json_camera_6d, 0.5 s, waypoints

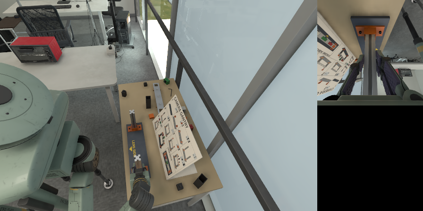R -102 325 780, -17 -7 98, -98 13 -16, 29. Base. Camera 939, 4 -65 -76
{"arm": {"position": [-0.102, 0.325, 0.780], "rotation": [0.114, 0.989, 0.090, -0.979, 0.127, -0.158], "gripper": 0.029}, "base": [0.000, 0.000, 0.000]}

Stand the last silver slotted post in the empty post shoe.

{"arm": {"position": [-0.102, 0.333, 0.789], "rotation": [0.113, 0.989, 0.090, -0.979, 0.127, -0.157], "gripper": 0.021}, "base": [0.000, 0.000, 0.000]}
